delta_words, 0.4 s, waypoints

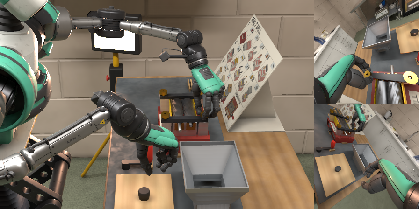R -3 655 883, 0 100 0, 80 0 60, 18, tips 15 31 124, 23 63 125, 6 64 125, -10 40 66, -21 39 60. L 139 713 1227, 0 100 -1, -54 1 84, 14, tips 20 -32 124, 25 -60 125, 5 -63 125, -10 -43 56, -22 -41 51. Base. Camera 858, 0 49 87, 100 0 0

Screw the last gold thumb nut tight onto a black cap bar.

R right 1 tipaway 0 open 1t500501500r500500500l499500500 L right 2 up 1 away 1 cw 12 close 14t488483493i498507498m500507497r500500500l500500500 B500500500
